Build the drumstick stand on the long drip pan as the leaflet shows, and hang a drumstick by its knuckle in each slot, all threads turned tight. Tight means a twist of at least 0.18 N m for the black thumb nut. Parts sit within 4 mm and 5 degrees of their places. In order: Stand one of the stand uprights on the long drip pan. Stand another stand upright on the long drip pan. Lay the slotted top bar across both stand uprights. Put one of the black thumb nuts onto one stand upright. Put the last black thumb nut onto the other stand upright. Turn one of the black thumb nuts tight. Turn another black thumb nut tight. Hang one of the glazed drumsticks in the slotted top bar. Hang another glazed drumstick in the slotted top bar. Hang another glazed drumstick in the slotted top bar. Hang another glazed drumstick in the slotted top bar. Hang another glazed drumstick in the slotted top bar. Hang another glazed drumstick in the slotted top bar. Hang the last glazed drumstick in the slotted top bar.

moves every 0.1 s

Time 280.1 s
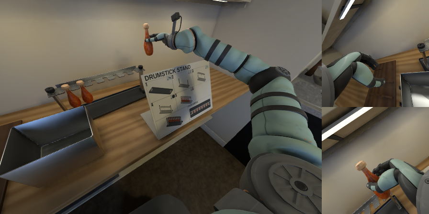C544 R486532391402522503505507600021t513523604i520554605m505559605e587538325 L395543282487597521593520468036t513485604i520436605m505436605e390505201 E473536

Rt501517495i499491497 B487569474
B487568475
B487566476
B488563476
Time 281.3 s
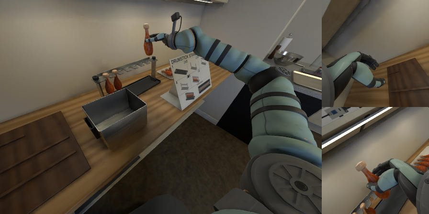C544 R486532391402522503505507600021t513523604i520554605m505559605e586539324 L395543282487597521593520468036t513485604i520436605m505436605e388505200 E473536

B494527490
B495521492
B497516494
B498511496
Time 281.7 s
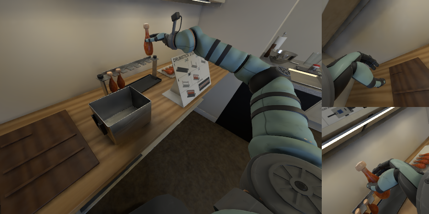C544 R486531391402522503505506600021t513523604i520554605m505559605e586538323 L395543282487597521593520468036t513485604i520436605m505436605e387505200 E473536

hold
hold
hold
hold
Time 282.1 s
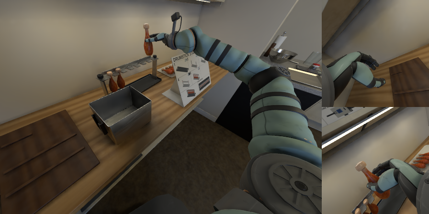C544 R486532391402522503505507600021t513523604i520554605m505559605e585538322 L395542282486597521593520468036t513485604i520436605m505436605e386505199 E473536

hold
hold
hold
Rt500518494
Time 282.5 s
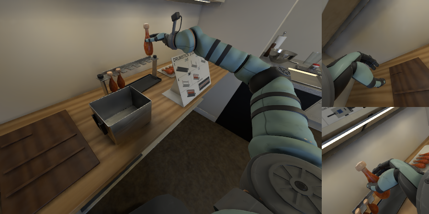C544 R486532391402522503505507600021t513523604i520554605m505559605e585538322 L395543282486597521593520468036t513485604i520436605m505436605e386505199 E473536

hold
hold
hold
hold
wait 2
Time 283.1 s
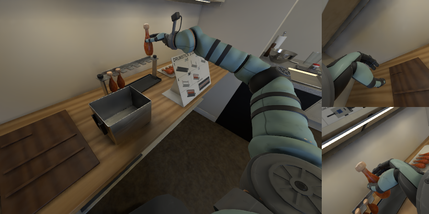C544 R486532391402522503505507600020t511523604i520553605m505559605e585538322 L395543282486597521593520468036t513485604i520436605m505436605e386505199 E473536

hold
R500499499
R496505499
R492513499t503518495
R485526501
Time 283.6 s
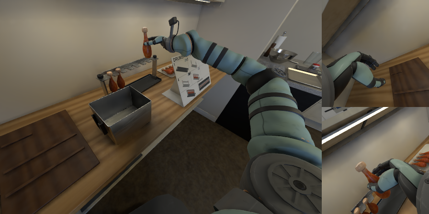C544 R484535391402522503505507600021t512523604i520553605m505559605e584540323 L395542282486597521593520468036t513485604i520436605m505436605e386505199 E473536

R478538502
R474544502
R474546502
R475546503500499500500
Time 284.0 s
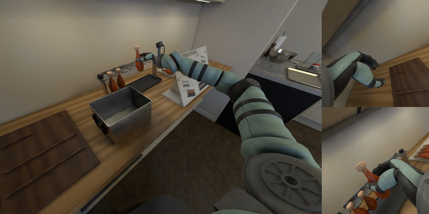C544 R474554392402522503504507600021t512523604i520553605m505559605e576552326 L395543282486597521593520468036t513485604i520436605m505436605e386505199 E473536

R476545502
R481543502
R486540502
R491534502
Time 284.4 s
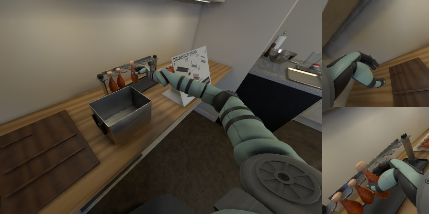C544 R465574394402522502503507600021t512523604i520553605m505559605e568566328 L395543282486597521593520468036t513485604i520436605m505436605e386505199 E473536

R495528502
R498518501
R499509500
R500503499
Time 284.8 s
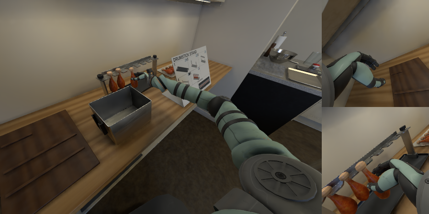C544 R463583395402522502503507600021t512523604i520553605m505559605e564572327 L395543282486597521593520468036t513485604i520436605m505436605e386505199 E473536

hold
hold
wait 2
R494497502502502502500
R487496506503504504500
